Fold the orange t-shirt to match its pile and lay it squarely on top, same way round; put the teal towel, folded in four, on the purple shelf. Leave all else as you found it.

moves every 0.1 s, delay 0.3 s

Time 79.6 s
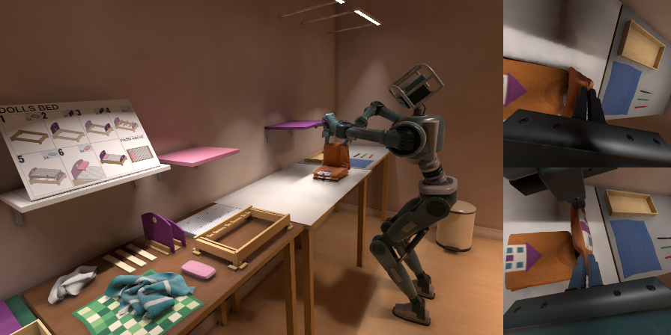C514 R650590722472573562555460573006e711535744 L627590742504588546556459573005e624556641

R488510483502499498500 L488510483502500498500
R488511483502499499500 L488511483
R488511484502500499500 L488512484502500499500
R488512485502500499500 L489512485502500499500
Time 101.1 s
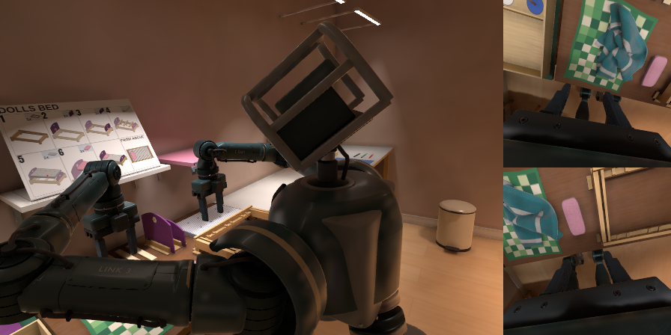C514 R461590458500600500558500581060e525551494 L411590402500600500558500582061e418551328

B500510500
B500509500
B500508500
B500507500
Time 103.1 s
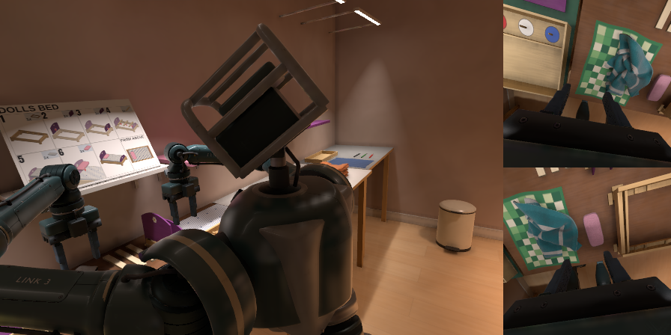C514 R436590458500600500560500580060e499551492 L384590403500600500560500580061e388551330

hold
hold
hold
hold
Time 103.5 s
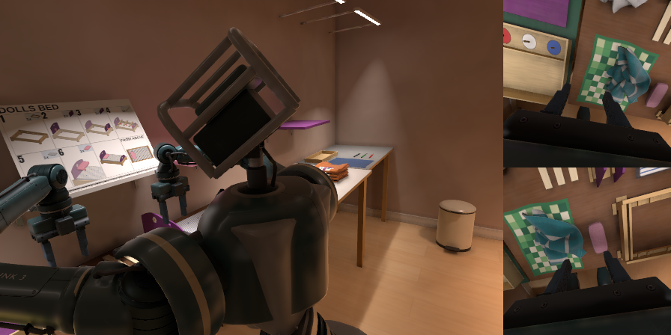C514 R432590459500600500561500579060e497551493 L380590405500600500560500580061e385551331

R501501498500504500482 L501500502500499500500
R502502495499508500500 L500501504500498500500
R503503492498513499500 L500503506500497500500
R504503490498517499500 L501504507500497500500
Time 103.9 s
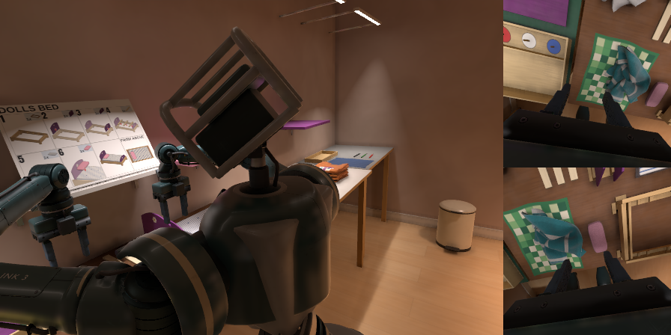C514 R432590459500600500561500579060e497551493 L380590405500600500560500580061e385551331

R504505488498519499500 L502504509500496500500
R504506488498519499500 L501504509500496500500
R504506489497519499500 L501505509500496500500
R504506490497519499500 L501505509500496500500
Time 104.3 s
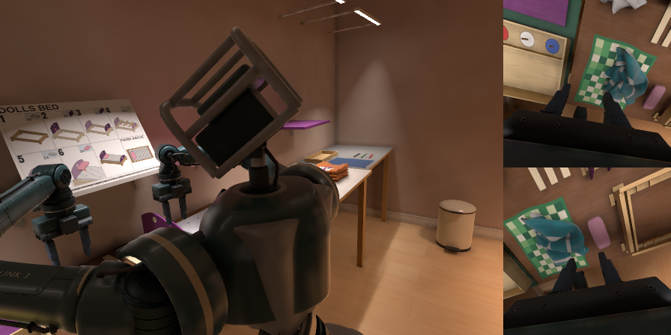C514 R433591456501600498576501565042e497552493 L381591407500600500557500582061e385551334

R504506490498519499500 L501505509500496500500
R503507490498519499500 L501505510500496500500
R503507490498519499500 L501506510500496500500
R503507491497520499500 L501507509500496500500
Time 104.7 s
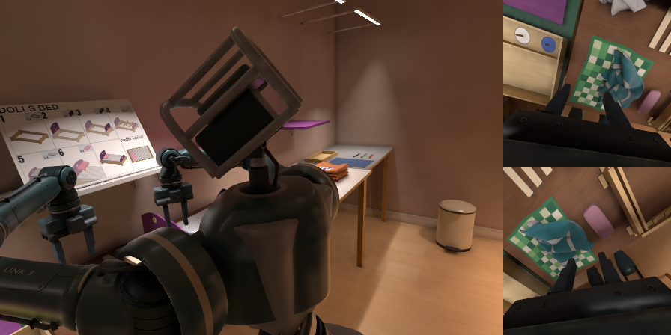C514 R435594451501600494591502542042e498553493 L381593411500600500552500585061e385552338

R503508491497519499500 L501507509500496500500
R502509491498519499500 L501507510500496500500
R501509492498519499500e501498500 L501507511500496500500
R501509492498519499500e502499501 L502507510500496500500
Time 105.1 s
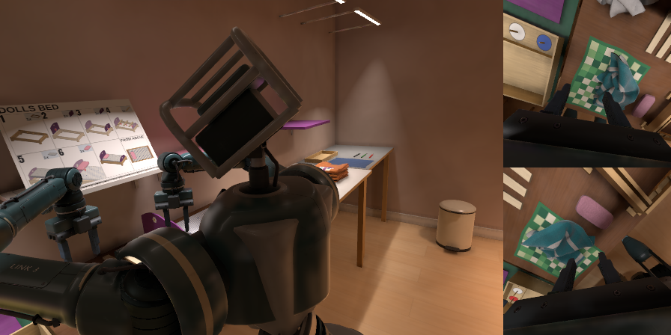C514 R436597447500600490599502515042e498554494 L382595415500600500547500588061e385553341

R501508493498519500500 L501507510500496500500
R501509493498519500500 L501507510501496501500
R500510494497519501500 L502508511501497501500
R500510494497519502500 L502508511500497500500
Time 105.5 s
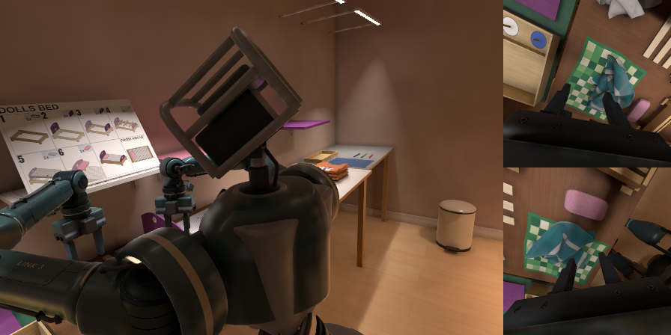C514 R436600444498599488599501487042e499554494 L382598419500600500542500591061e386554346

R500511494498519502500 L502509511500496500500
R500511493498518502500 L501509511500496500500
R499512494497519503500 L501510511500497500500
R499513495497519503500 L501510512500497500500
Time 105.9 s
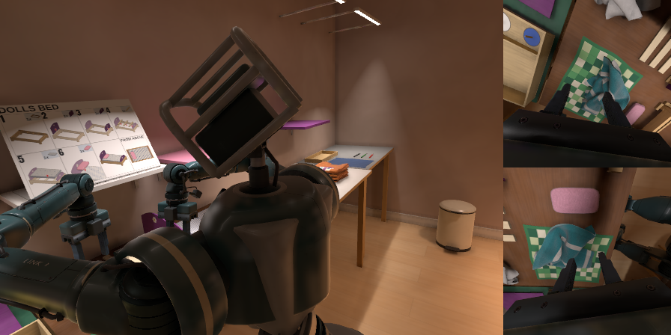C514 R436605441492599485592502460042e500556495 L383602424500600500537500593061e386555350

R500513495498519502500 L502511512500496500500
R499514494498519502500 L502511511500496500500
R499515495498519503500 L502512511500496500500
R499515496497519503500e502505501 L502512512500496500500
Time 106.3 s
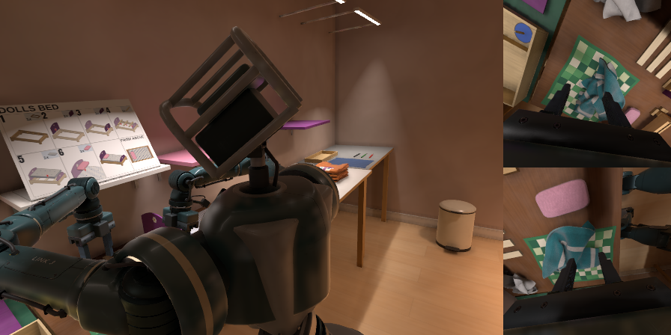C514 R436609439485598485580503440042e502558496 L383605428500600500533500594061e387557353

R499515496497519502500e501504501 L502513513500497500500
R499516496498519502500 L501513513500497500500
R499516496498518503500 L501513513501496500500
R499517496498518503500 L502514513501496500500e504503511
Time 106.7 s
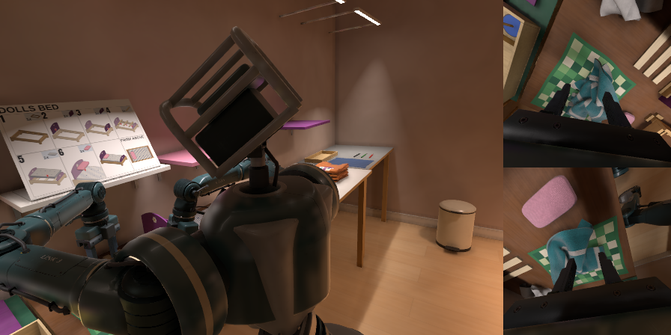C514 R436616437477596487557503418042e502561497 L384611433500600500527500596061e388560359

R499517497498519503500 L503514513500497500500
R499517498498519502500 L502513512500497501500
R499514499498515502500 L501511510500497501500
R499511499498511501500 L501509507500498500500
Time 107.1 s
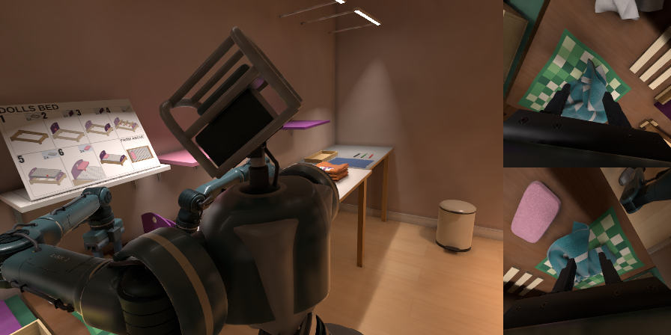C514 R435623435470595491534502406042e501565496 L385617439500600500522500598061e390562365

R499505499499506501500 L501505504
R500502500
hold
hold
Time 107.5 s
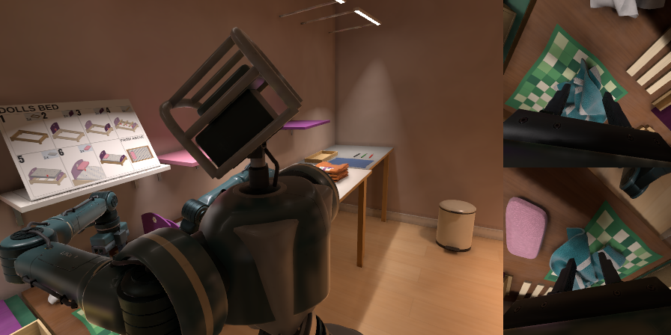C514 R434628435466594495514500401042e500569496 L386621443500600500518500598061e392564368

hold
hold
R500499500
L501499500
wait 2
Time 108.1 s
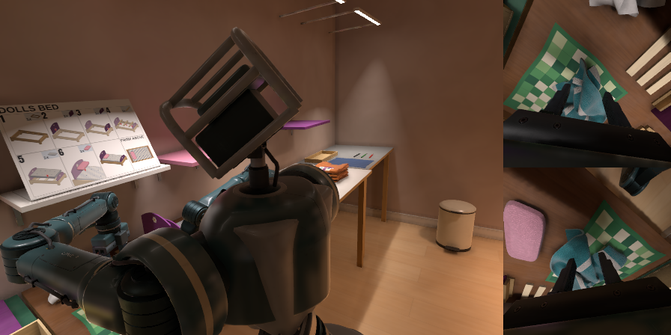C514 R435628435466594495514500401042e500569496 L386621443500600500518500598061e392564368

hold
R501504500 L499504500
R501509500 L498509499
R501514500 L497514499
R500517500e498507498 L497517498
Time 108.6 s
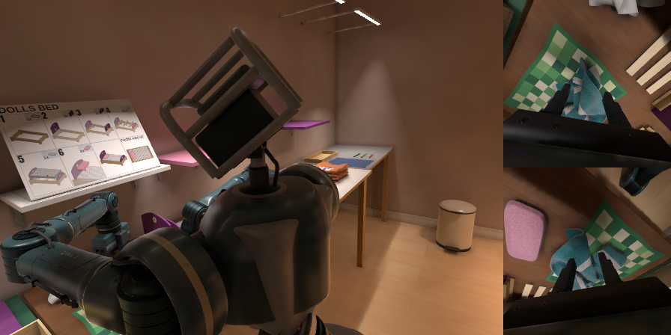C514 R435628435466594495514500401042e500569496 L386621443500600500518500598061e392564368

R501518499e499507499 L498519498
R501516499e499506499 L499519499
R500515500e499507499 L500518500
R500513500e499509498 L500518500
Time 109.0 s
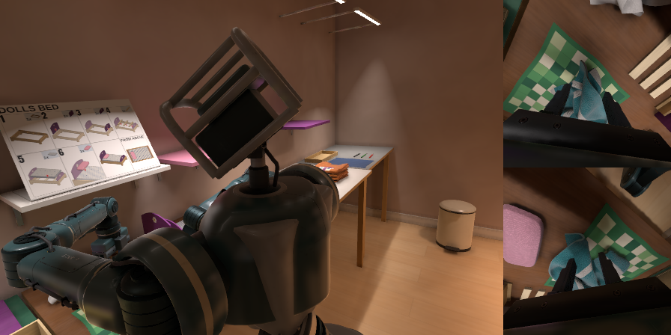C514 R435634435466594495514500401042e500572495 L385627442500600500518500598061e392567368

R500510500e500507499 L500515500
R500507500 L500511500
L501506500
hold
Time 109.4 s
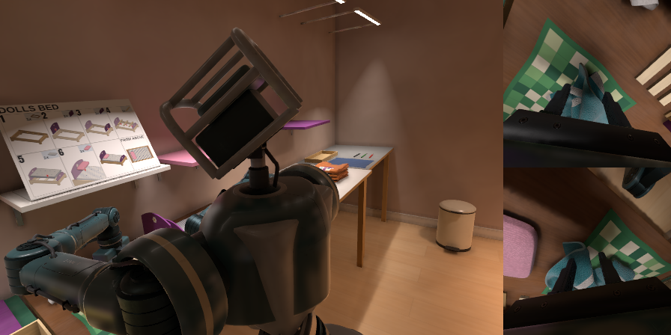C514 R435640435466594495513500401042e500575495 L385634442500600500518500598061e392571368

L500500500
hold
hold
hold
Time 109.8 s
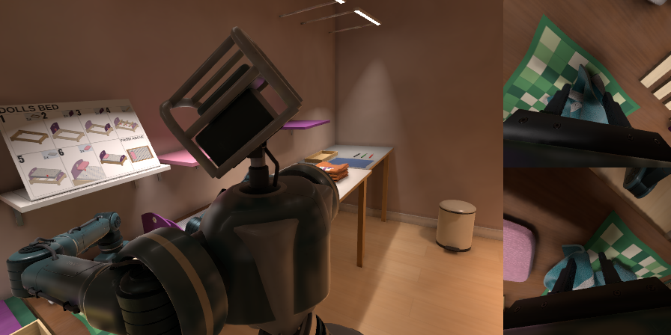C514 R435641435466594496513500401042e500575495 L385636442500600500518500598061e392572368

hold
R500501503500500500460 L502500500500499500460
R500501505500500500460 L503500500500499500460
R500501506500500499463 L503500500500500500460
R500501505 L503500499500500500460
R499501504 L502500499500500500463
R499501503
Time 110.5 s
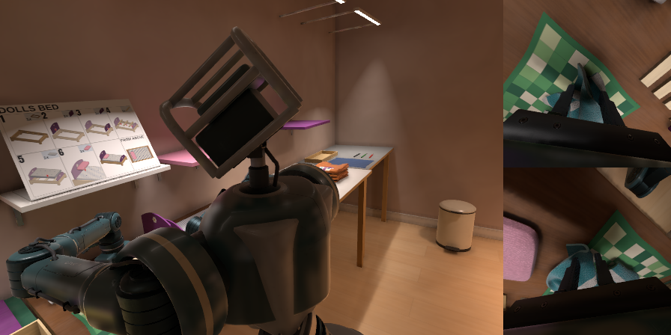C514 R435641436466594496514501401019e501575495 L386636442500600500518500598037e392572368

hold
hold
hold
hold
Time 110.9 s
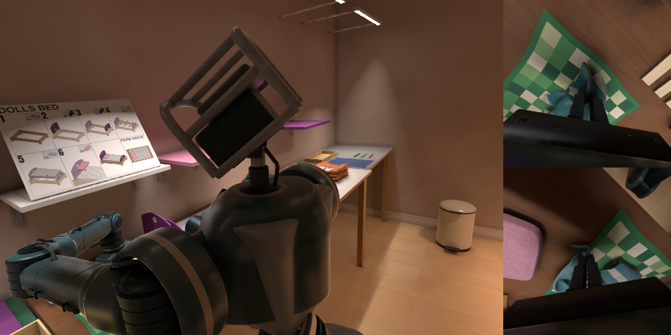C514 R434641437466594496514500401004e501575496 L386636442500600500518500598005e392572367

hold
R501495502500497499500 L500494500500501501500
R501487504500493498500 L500488499
R501477505501487497500 L499480497501501502500
R500471505501484496500 L499476496501502503500
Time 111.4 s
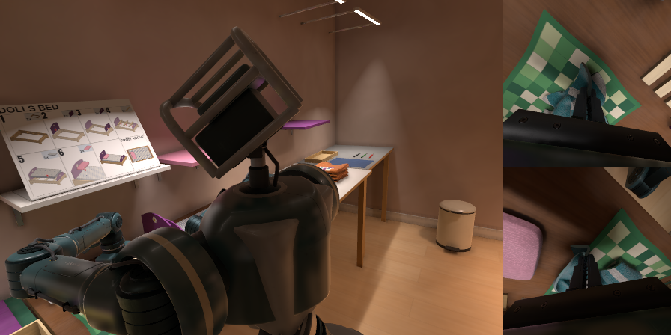C514 R435641438467594495515500401004e501574496 L386636442500600500518500598004e392571367

R500468505502482496500 L499473495501503503500
R501469505502481496500e501488502 L500473496500503503500e497482493
R500471505503481496500 L500474495501502503500
R500472505503482495500e497477498 L500475494501503504500
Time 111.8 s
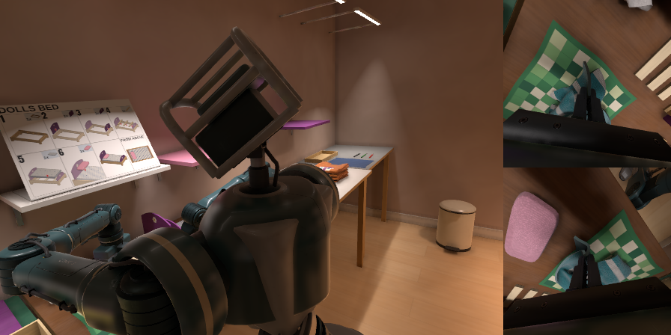C514 R435630440473596490536501407004e503567497 L386626440496600501521500598004e390566365

R499472505505482495500e495473497 L500476493501503504500
R499473506506482496500e493478495 L499475493501504505500
R498474506507482496500 L500476493502504505500
R498476507507483496500 L500477492502504505500
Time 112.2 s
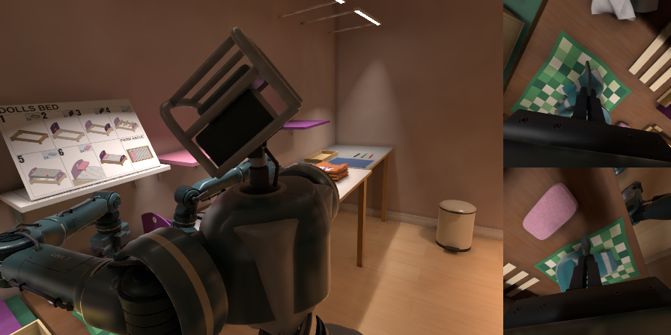C514 R435618442483598489559502419004e502559496 L386616438490599503525500597004e389560361

R497476507507483496500 L500478491502504505500
R497475507507482497500 L500477491502504505500
R497476506507482497500 L500478490502504505500
R497477506506482496500 L500478490501504505500
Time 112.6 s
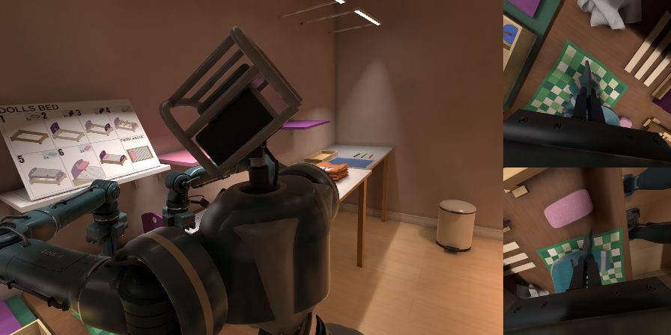C514 R435607444490599495577505436004e499552494 L386606434483598506530499595004e388554356

R497477507506483496500 L501478490501504505500
R497477507507483496500 L501478490501504505500e501485489
R497476507507482496500 L501477491502504505500
R497476506507482496500 L501477491502504505500
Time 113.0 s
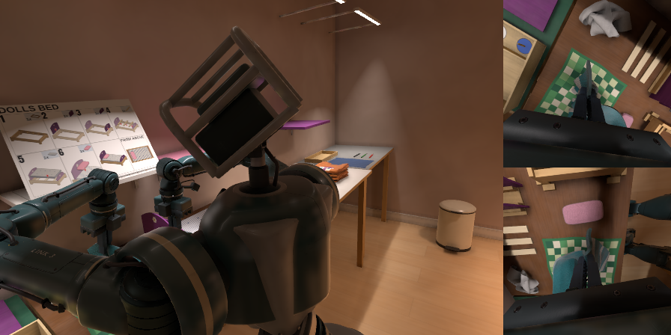C514 R433597447496600503591505458004e496547491 L386597430476597510535499594004e387550351

R498476506507482497500 L501478491502504505500
R498477506507483497500 L501477491502504505500
R498476506508483498500e499483492 L501476491502504506500
R497476506509483500500e502478491 L501476492502503506500
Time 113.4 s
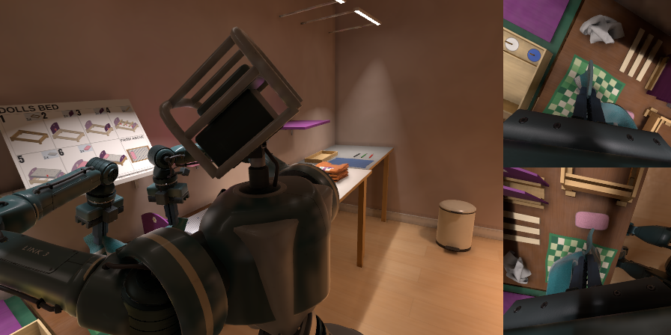C514 R433587450500599512599502483004e493541488 L386587426470594514540499591004e388545346

R497475506509484503500e508475492 L502476492503503506500
R496475507509484505500e509479494 L502476492503504505500
R496475506510484505500e509484496 L502476492503504506500
R496476505510484505500 L502476493503504506500
